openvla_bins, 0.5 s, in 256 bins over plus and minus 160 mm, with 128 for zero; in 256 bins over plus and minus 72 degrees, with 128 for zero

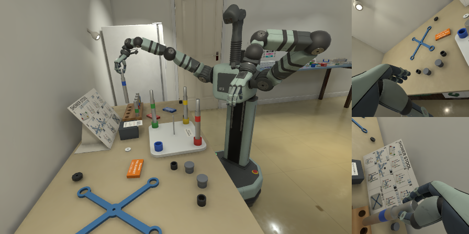R -374 -311 1174, 6 91 40, -75 30 -58, 14, tips 12 25 104, 20 51 105, 4 52 105, -9 35 47. L 246 -70 704, 5 92 40, 71 -31 63, 81, tips 13 10 103, 18 -89 104, 3 -89 105, -11 -90 102. Base. Camera 521, -5 -92 -40

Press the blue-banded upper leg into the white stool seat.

170 139 51 127 114 122 2 128 128 128 128 128 128 128 128 128 128 128 128 128 128 128 128 128 128 255 128 128 128 128 128 128 128 128 128 128 128 128 128 128 128
